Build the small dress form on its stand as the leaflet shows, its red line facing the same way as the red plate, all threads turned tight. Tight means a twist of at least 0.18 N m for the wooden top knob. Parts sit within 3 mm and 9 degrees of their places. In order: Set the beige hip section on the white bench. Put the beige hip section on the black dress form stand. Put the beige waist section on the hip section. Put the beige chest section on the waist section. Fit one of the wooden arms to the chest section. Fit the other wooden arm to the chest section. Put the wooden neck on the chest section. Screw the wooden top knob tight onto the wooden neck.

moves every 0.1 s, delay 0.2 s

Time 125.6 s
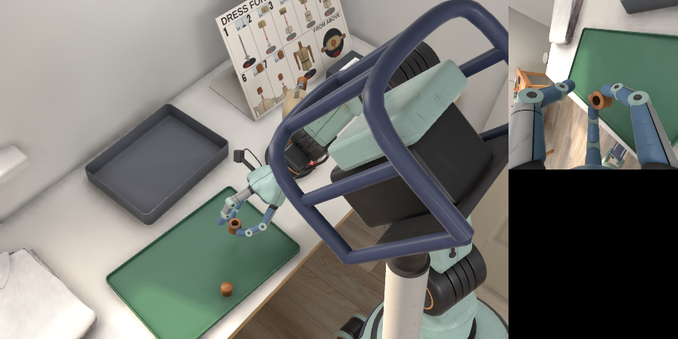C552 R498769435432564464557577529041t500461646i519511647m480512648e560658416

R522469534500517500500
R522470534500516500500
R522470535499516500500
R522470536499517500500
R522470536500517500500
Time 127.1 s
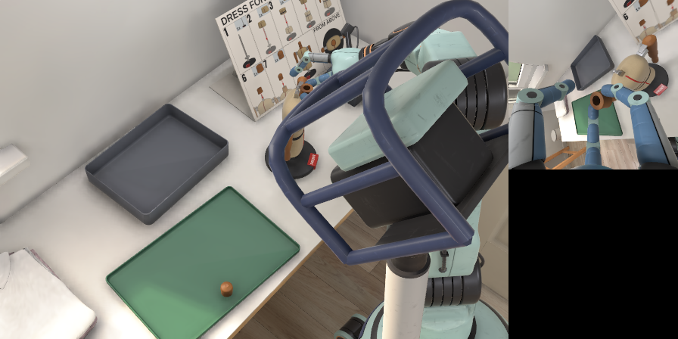C552 R533730490425562520559578480041t500461646i519511647m480512648e575650401

hold
hold
hold
R495499508500501500500
R490498517499501500500
R488502522
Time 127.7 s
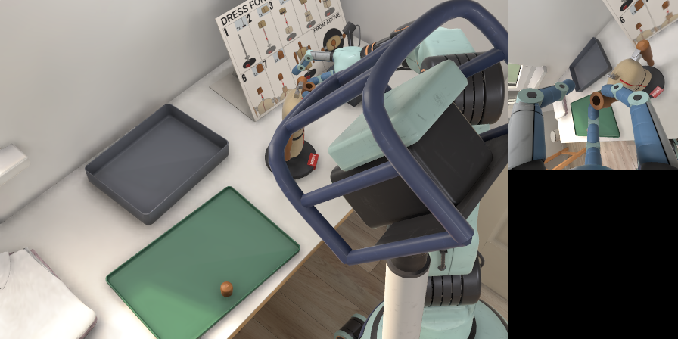C552 R533730492425562521559578480041t500461646i519511647m480512648e575650403

R488506522499501500500
R492509514499501500500
R497511505
R500510501
R500509500
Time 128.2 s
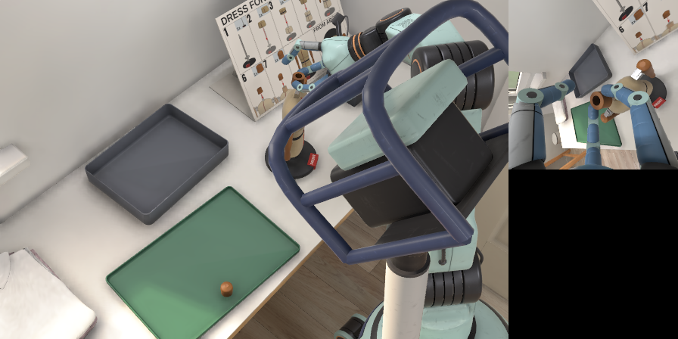C552 R528734501425563520559577478041t500461646i519511647m480512648e574653412

R500509500
R500509500
R500509500
R500509500
R500508500
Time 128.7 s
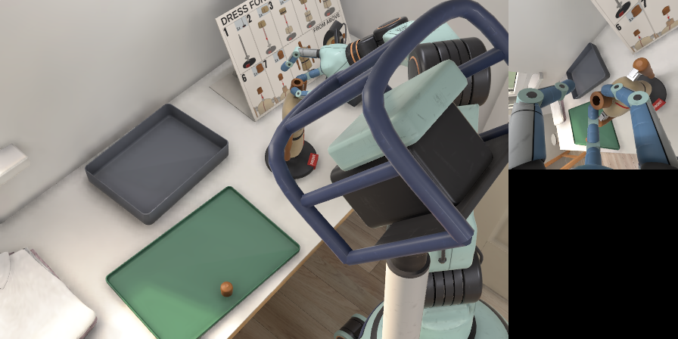C552 R528738501425563520559578478041t500461646i519511647m480512648e574654415

R500508500
R500509500
R500509500
hold
hold
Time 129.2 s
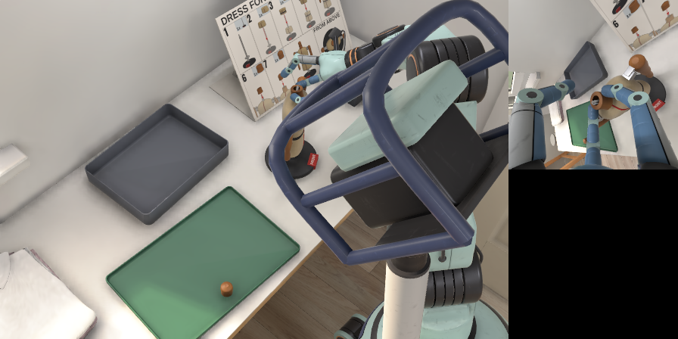C552 R528743501425563520559578478041t500461646i519512647m479512648e574655417

hold
Ri503502499m497502499
hold
Rm497502499
Ri504503500m496503500
R500500500i505503501
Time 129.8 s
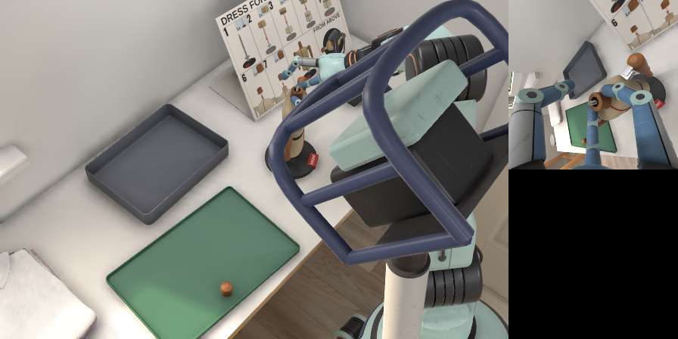C552 R528744501425563521559578478045t500461646i521512645m476513646e574655417

hold
Rm500501500
hold
hold
R506495499
R512488497
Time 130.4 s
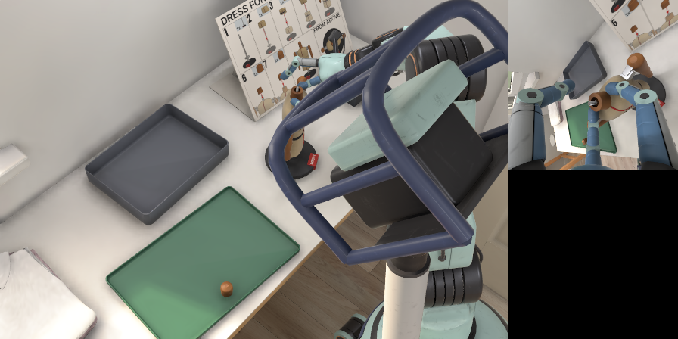C552 R528744501425563520559578478050t500461646i526515646m474515647e574655417

R517481496
R518477495
R515478496
R510483498
R505491499
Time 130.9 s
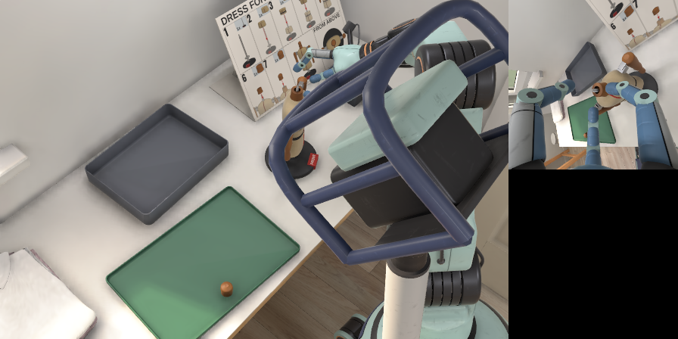C552 R537733498425563521559578478050t500461646i526515646m474515647e576652411

hold
hold
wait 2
R496503490503495501500t500511500i498499500m502499500
R492506478506489502500t500506499i492495497m509495497
R488510466509483504500t500503500i499499500m501499500
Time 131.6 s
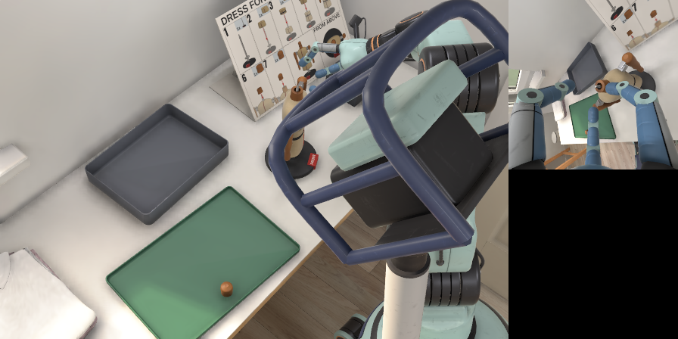C552 R537732496424562519559578481048t500463646i526515646m474515647e576652409

R486513460512478505500t500504501
R485514460514476505500t500503501
R484515462514475505500t500504500
R484515466514476505500t500508497i490494496m511494496
R485514469514476505500t500502500i500500501m500500501
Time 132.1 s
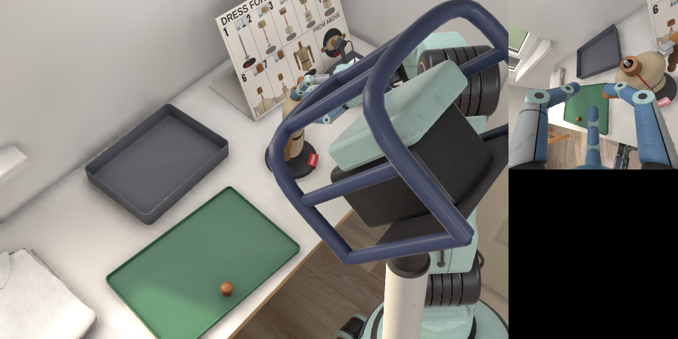C552 R529739476415553501552582523041t500471647i524514646m476514646e575651408

R486514471514475505500i502501501m498501501
R487514472515475505500
R488513475514476506500
R488512477513476506500t500499500
R489512478513476506500
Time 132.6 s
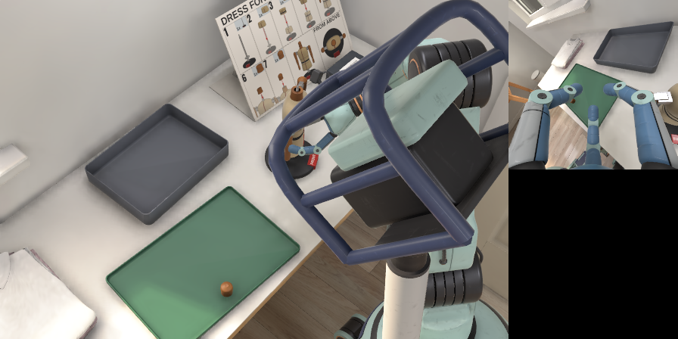C552 R522746460415549479528574561038t500473647i524513647m476514647e573654414

R490512479513476507500
R491512481513475507500
R491511482513475508500
R491511483512476509500
R492511483511476509500
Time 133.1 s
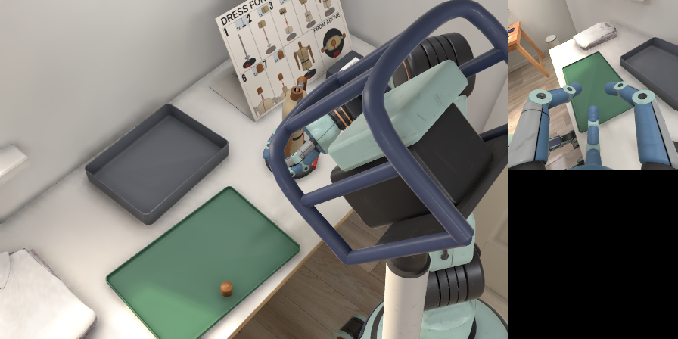C552 R516752448425548454485556582040t500472647i524514647m476514647e569658421

R493510484511475509500
R493510485511476509500
R493510486511476510500
R494509487511476510500
R494508488510476511500
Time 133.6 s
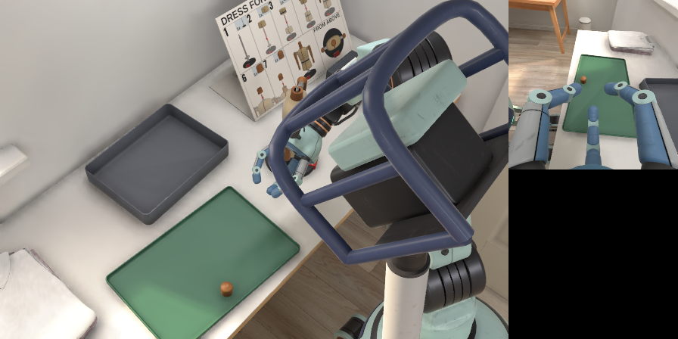C552 R512758439443549433440532574040t500472647i524514647m476514647e562663427

R494508488509476511500
R494508489509476511500
R494508490509476511500
R494507490509476511500
R494507490509476512500
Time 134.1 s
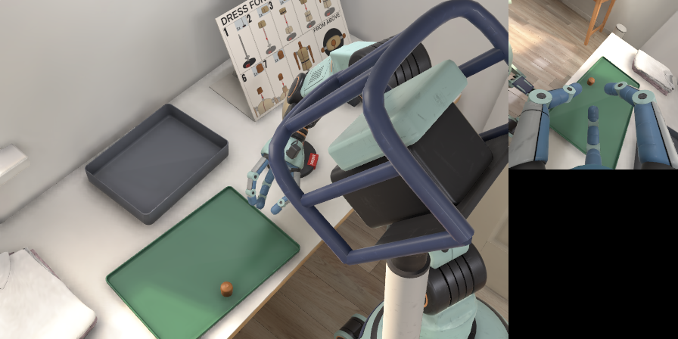C552 R510763432467553422409504541040t500472647i524514647m476514647e555666428

R494507491508476512500
R494506492508476511500
R494506492508476511500
R494506491507475512500
R493505492507475512500
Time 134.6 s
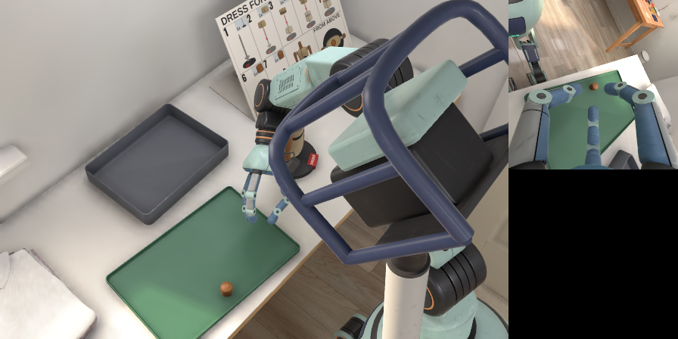C552 R507767427491562422402479494040t500472647i524514647m476514647e548668426

R493505492507476512500
R493505492508475512500
R493506492508476511500
R493506492507476511500
R493506492507475512500
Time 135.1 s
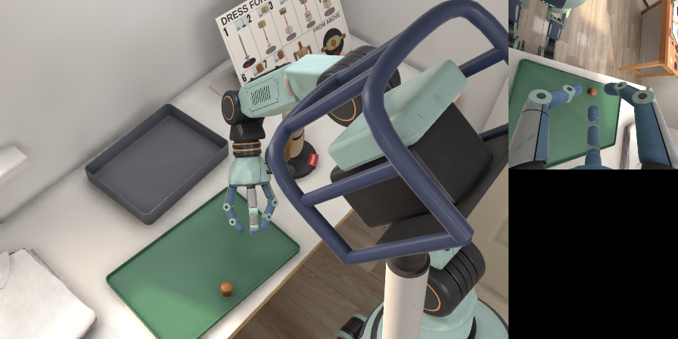C552 R503771422513574434427462443040t500472647i524514647m476514647e543668420

R493507492508475512500
R493507492508475511500
R493508492508475511500
R493509492508476511500
R493509491508475511500
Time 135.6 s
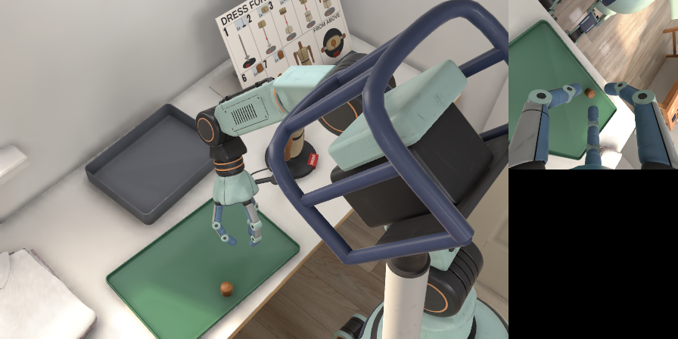C552 R500775418523586455472461412040t500472647i524514647m476514647e542665413

R493509490508475510500
R493511490508476511500
R492511490508476511500
R492511488508475511500
R493511487507477510500
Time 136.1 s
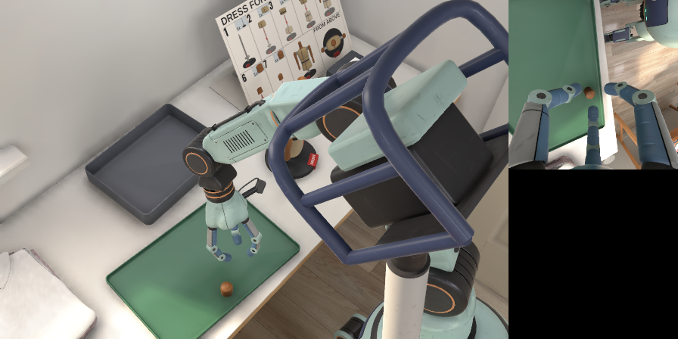C552 R496781414521595477518473405040t500472647i524514647m476514647e542662405

R496507491504485507500
hold
hold
hold
R497506492503490505500
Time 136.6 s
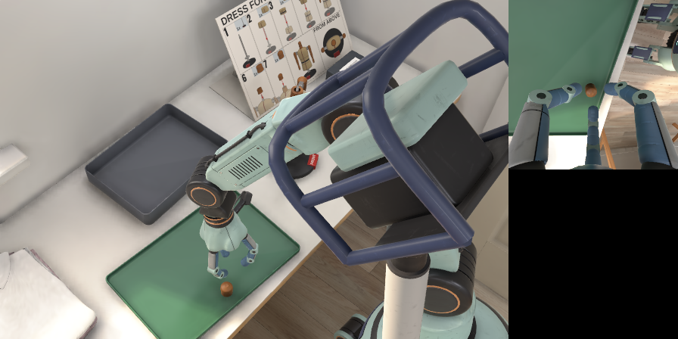C552 R494785411514599490546485413040t500472647i524514647m476514647e543661402

R494511485505479510500
R494510482504479510500
R495507485503483508500
R497504492502490505500
R499502497
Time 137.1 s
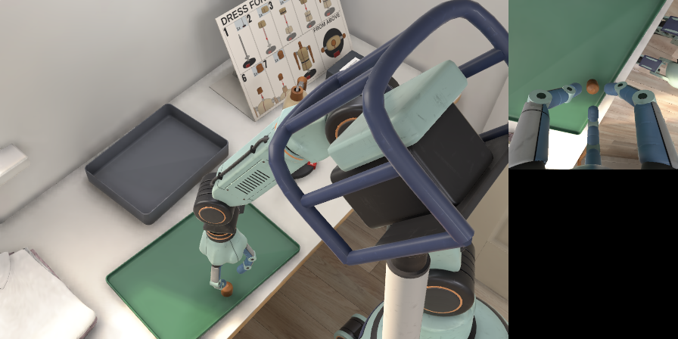C552 R491789405503600498568497427040t500472647i524514647m476514647e544659398

hold
hold
hold
R502508499
R502516498500500501500
R501517499
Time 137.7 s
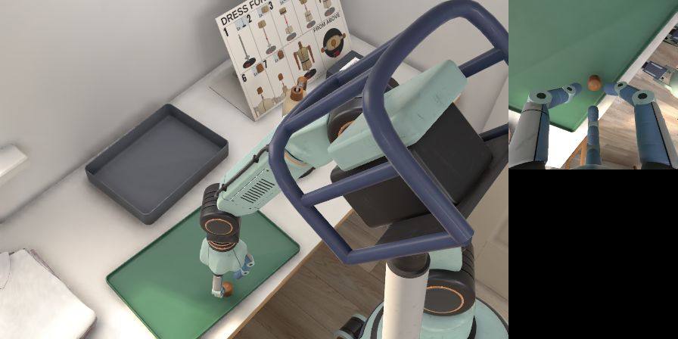C552 R490790404500600500573500431040t500472647i524514647m476514647e543660398

R501514500
R501512500
R500509500
R500509500
R500508500
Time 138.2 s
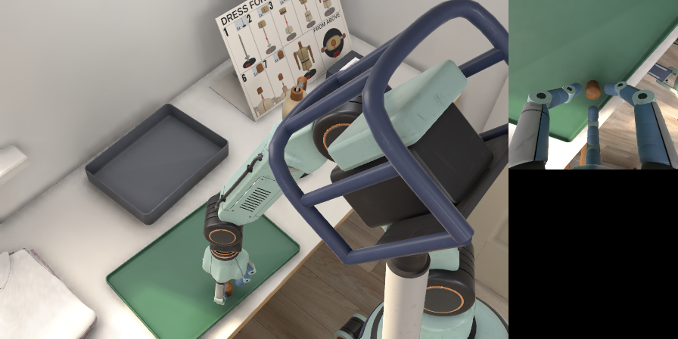C552 R491798403499600500573500431040t500472647i524514647m476514647e538663399

R500505500
hold
R500500500
hold
Rt500506500i495497500m506497500
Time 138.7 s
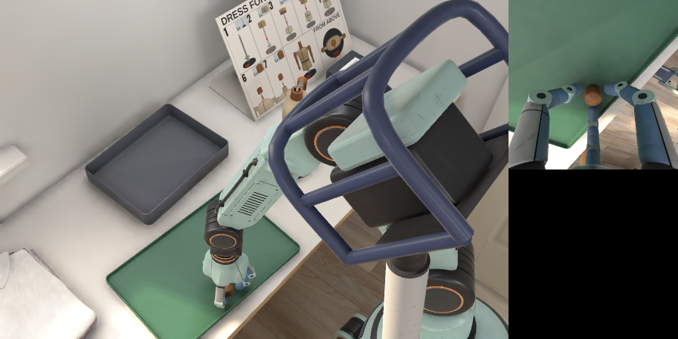C552 R491801403499600500573500431040t500472647i524514647m476514647e536664400

Rt500512500i490494500m511494500
Rt500512500i490494500
Rt500506498i492496497m508495497
Rt500512493i483491490m516490490
Rt500519489i475486483m525485483
Rt500520489i475486483m525486483
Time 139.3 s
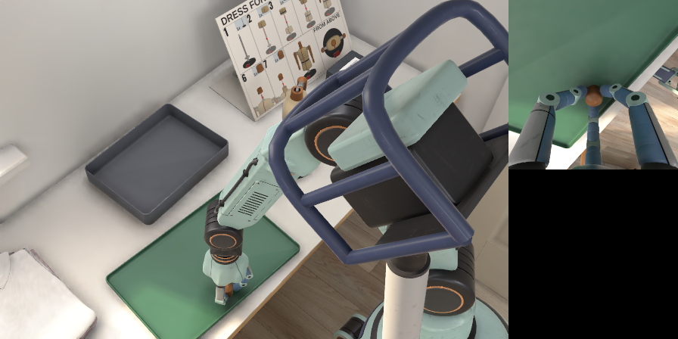C552 R491801403499600500573500431022t500481646i517510646m484509647e536664400

Ri476486484
hold
hold
R500494500
R500487500
R500480500
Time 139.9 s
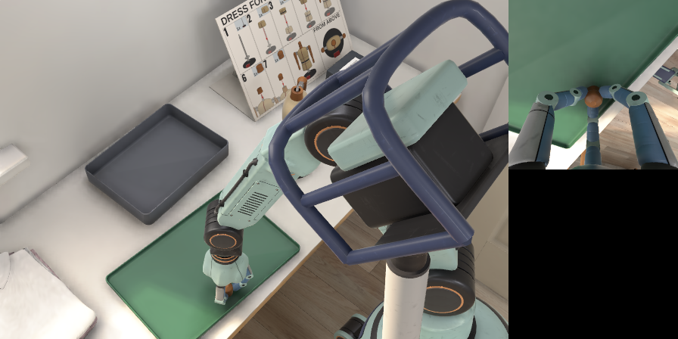C552 R491799403499600500573500431020t500482646i516509646m484508646e537664399

R500475500
R499475500
R499480500
R500489500
hold
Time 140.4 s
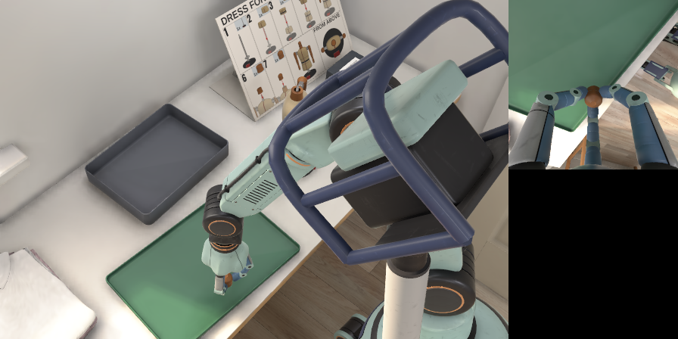C552 R491787403499600500573501431020t500482646i516509646m484508646e546658398

hold
hold
Ri476485484m525488484
hold
hold
R503491509501504500500
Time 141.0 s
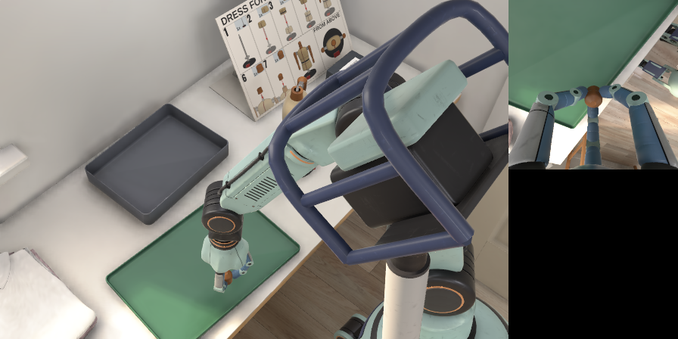C552 R491787403499600500573500431020t500482646i517509646m485509646e546658397

R506482519501508500500
R510475529500511500500
R513472536500514499500
R514471540501515499500
R514471541501515499500
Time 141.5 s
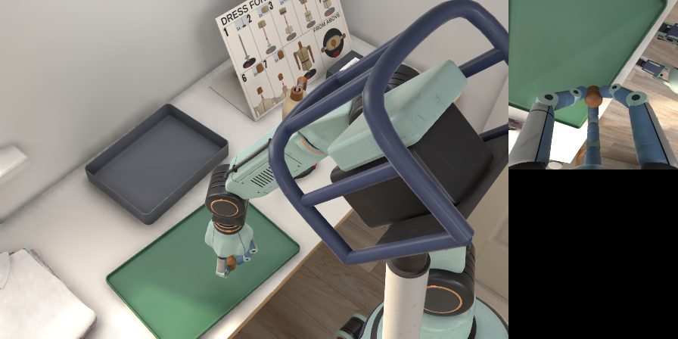C552 R495777415499600500560500420020t500482646i517509646m485509646e556654398

R514471542501516499500
R514472541501515500500
R514472541501515500500
R514472541501515499500
R514472542501515499500
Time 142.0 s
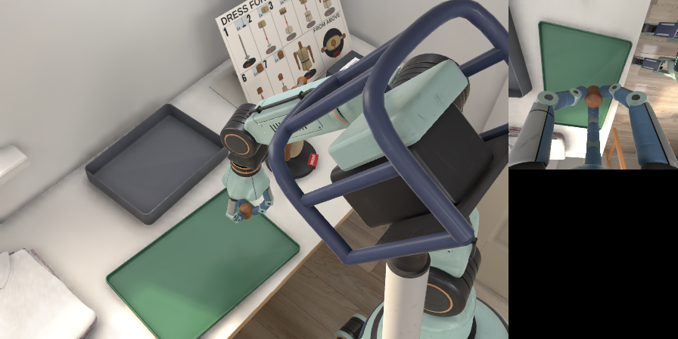C552 R503761437499600501535501406020t500482646i517509646m485509646e565651399

R515473543501516499500
R515474542501516499500
R514474543501516499500
R514475543501515499500
R515476542501515499500
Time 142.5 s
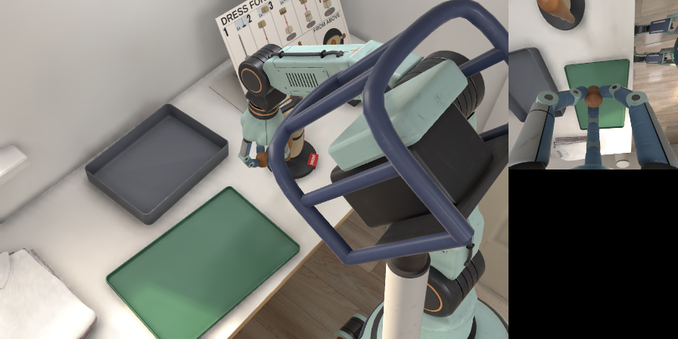C552 R512745461500600501505501400020t500482645i517509646m485509646e567651401

R515476543501515500500
R515477545501516500500
R515482544501515499500
R514486542501514499500
R512496533501512500500
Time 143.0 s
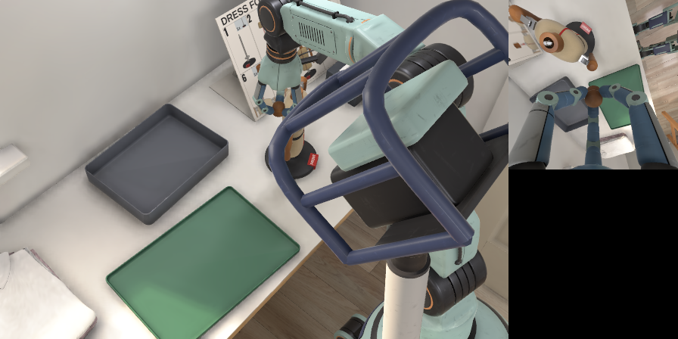C552 R519734482501600502479502402020t500482645i517509646m485509646e564655411

R508507521500508500500
R503507510500504500500
R500503504
hold
R500500500501500500500
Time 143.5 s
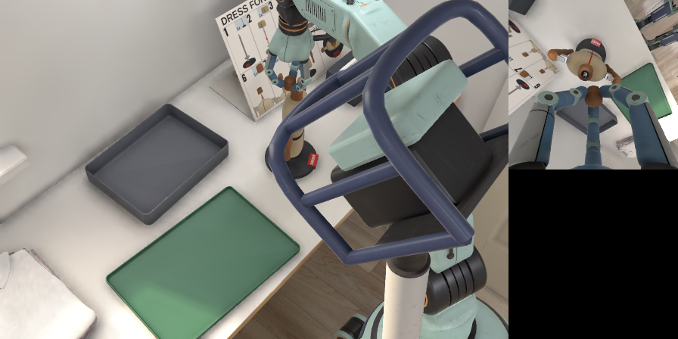C552 R524733495501600501463502407020t500482645i517509646m485509646e562658418

hold
hold
R506499505500500499500
R512499510
R512503510
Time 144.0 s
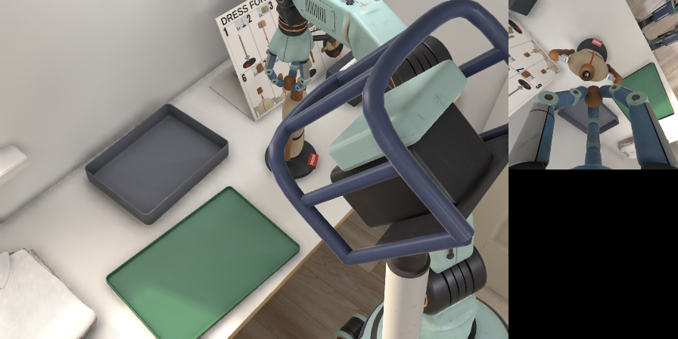C552 R524733496501600502463503407020t500482645i517509646m485509646e562658418

R510508508
R505509504i475486484m524487484
R502507501
R500506500
R500506500
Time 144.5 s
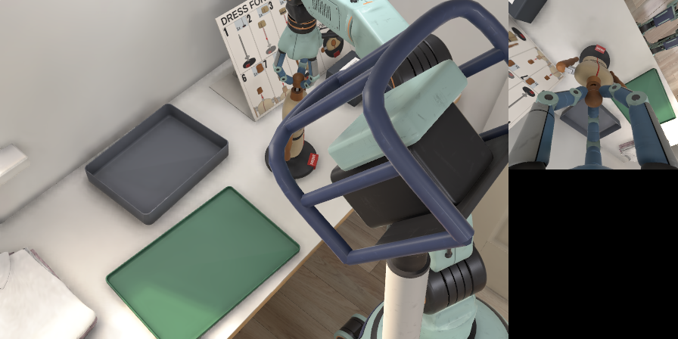C552 R529736500502600502463502407020t500482645i517509646m485509646e563659421

R500506500
R500505500
R500503500
hold
hold
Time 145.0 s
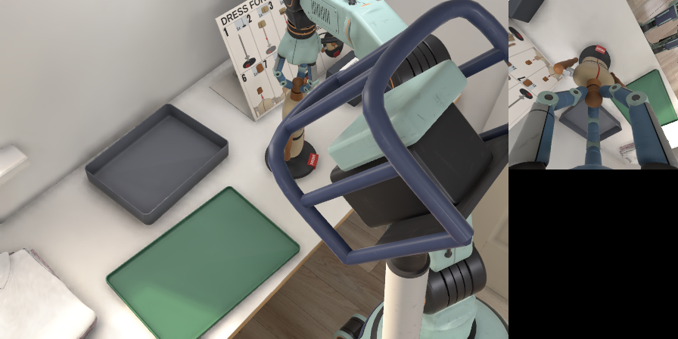C552 R529739500502600502463503407021t500482646i517509646m485509646e562659421

Rt500510496i487492494m512493494
Rt500499500i499500500m501500500
Rt500498500i502501500m498501500
Rt500496500i503502500m497502500
Rt500493500i505503500m494504500
Ri505503500m493504500
Rm495503500
hold
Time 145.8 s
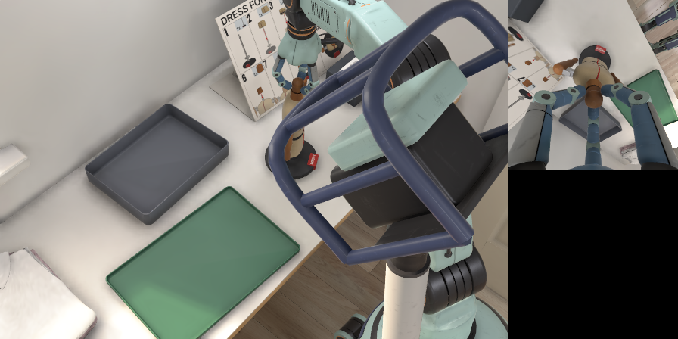C552 R529739500502600502463503407032t500476646i521512646m480512646e562659421

R500500500499500500500t500499501m499500501
R500501499498500501500
R500502499498500502500
hold
R500500500
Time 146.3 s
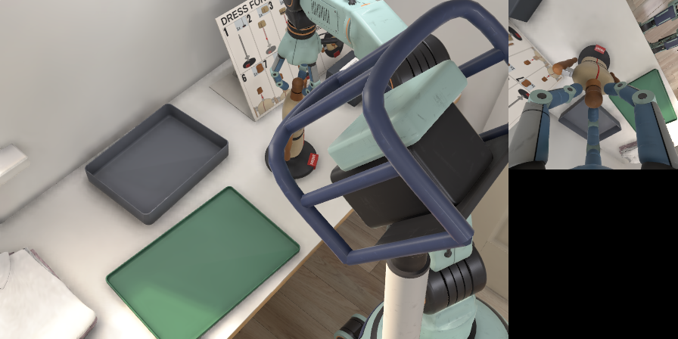C552 R529739499501600500463500407039t500473647i524513646m476514647e563660422

hold
hold
Rt500512500i490495501m511494500
hold
Rt500503499i495497499m505497499
Rt500506497i493496496m507496496
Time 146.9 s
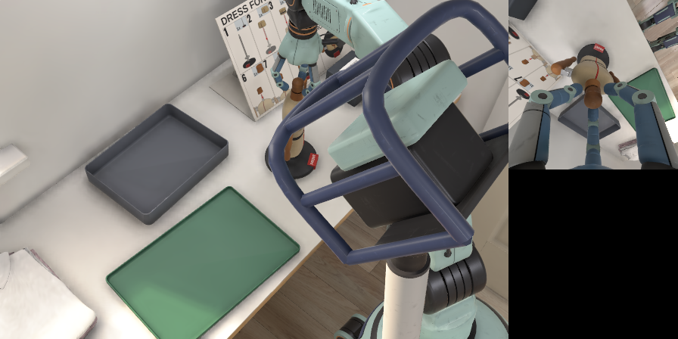C552 R529739499500600500463500407029t500479647i520511647m480511647e563660422

Rt500513493i486492490m515491490
Rt500518491i480489487m521488487
R500499500500513500500t500514493i484491491m516491490
R500499499500534500500m516491491
R500500499500548500500
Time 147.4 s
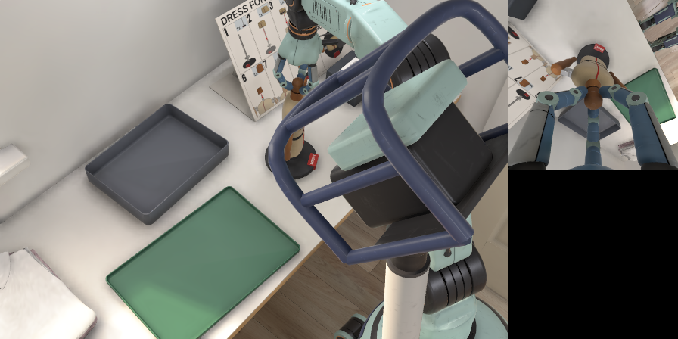C552 R529740499500600500456500410019t500482646i516509645m485508645e563660422

R500500499500553500500t500514493i483490490m517490490
R500500499500553500500t500517492i481489488m519489488
R499500500500553500500t500519490i479487486m522487486
R499500500500553500500i478487486m523487485
R499500499500552500500
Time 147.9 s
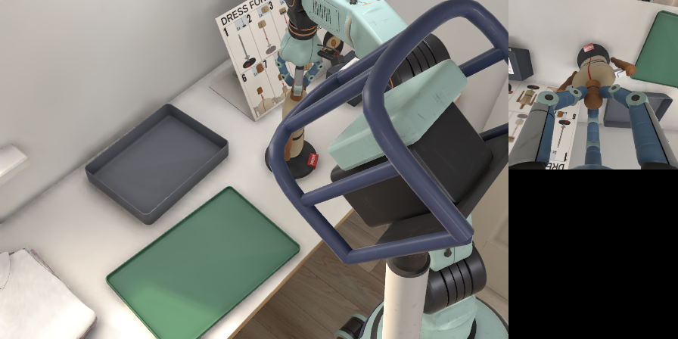C552 R529740500500600500403500476019t500482646i515509645m485508645e562660422

R499500499500554501500
R499500500500553501500
R499499500500552500500
R499499500500553500500
R499500500501552500500
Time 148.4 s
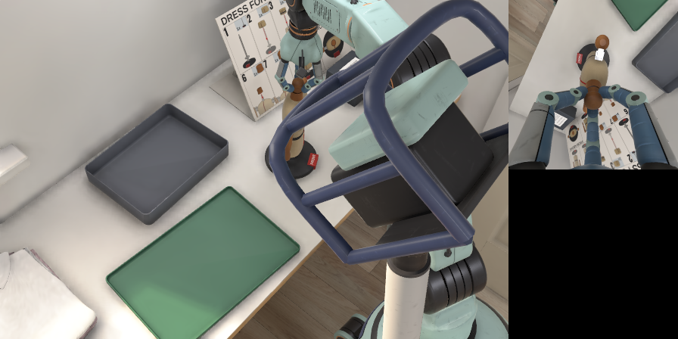C552 R529740500500600499428500570018t500482646i515509645m485507645e563660422

R499500500501553500500
R499499500500554501500
R499499500500554501500
R499499501501553500500
R499499501501553500500
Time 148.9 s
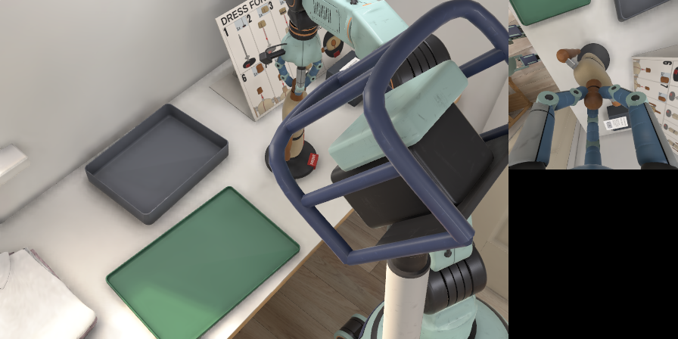C552 R530740499500600499521501598018t500482646i515509645m485508645e563660422

R499499501501552500500
R499499501500553500500
R500499501500552500500
R500499501501553500500t500519490i479486486m523488485
R500499501501553500500
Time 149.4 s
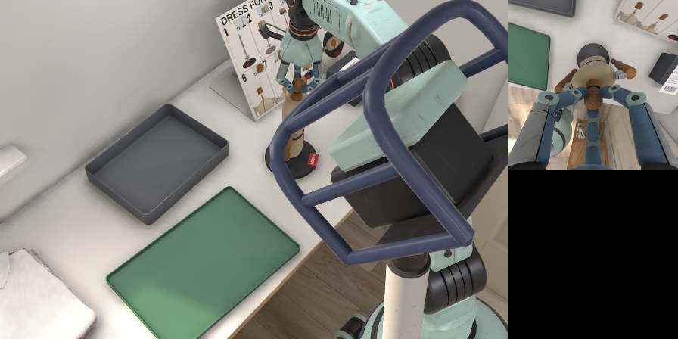C552 R529740499500600499594500534018t500483645i515509645m485508645e563660422

R500499501501554500500
R500499501500553500500
R500499501500553500500
R501499500500541500500
R501499500500518499500
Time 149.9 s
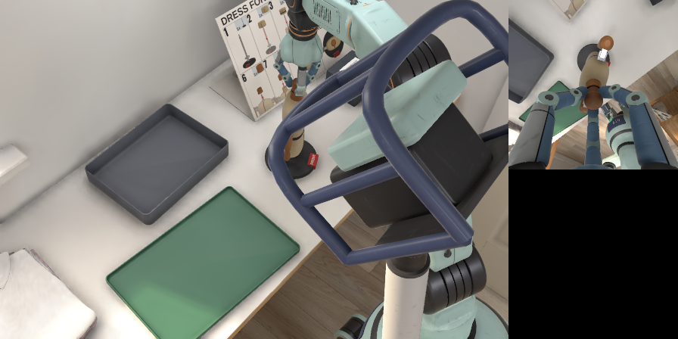C552 R529740499500600500578500438018t500483645i515509645m486508645e563660422

R501499500500505499500
hold
hold
R501499500500499500500t500510496i488492494m512493494
Rt500501500i499500500m501500500
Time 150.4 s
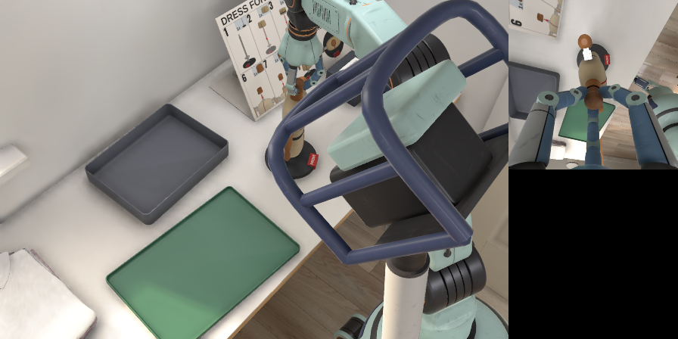C552 R529740499500600500559500419018t500483645i516509645m486508645e563660422

Rt500498500i502501500m498501500
Rt500496500i503502500m497502500
Rt500493500i506503500m494504500
R500500500t500492500i507504500m493505500
Rt500495500i505503500
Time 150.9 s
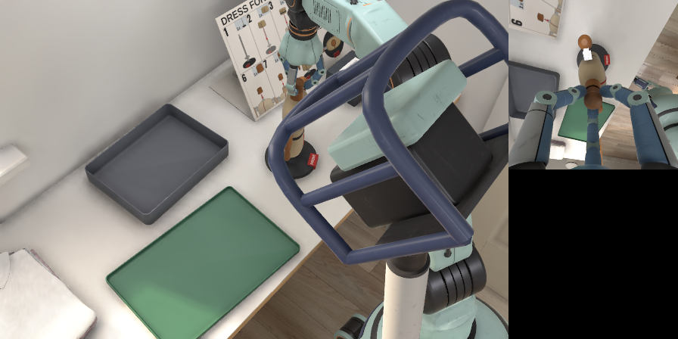C552 R529740499500600500559500419028t500477646i519511646m482510646e563660422

hold
R500500500500488500500i501500501
R500500500500466500500i500500501m500500501
R500499501500451500500
R500499501500447500500
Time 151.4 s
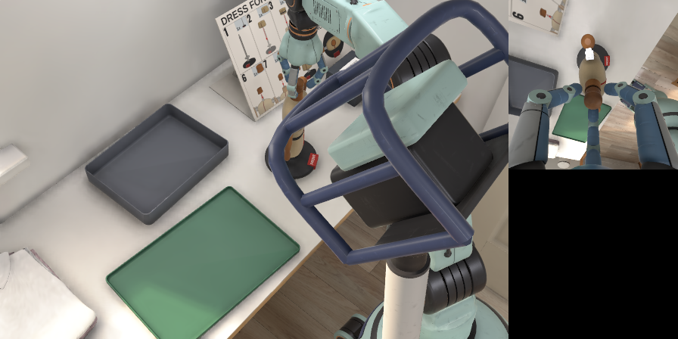C552 R529740499500600500577500436039t500472646i524514647m476514646e563660422

R500499500500446500500
R500500500500447500500
R500500500500447500500
R500500500500446500500
R500500500500446500500
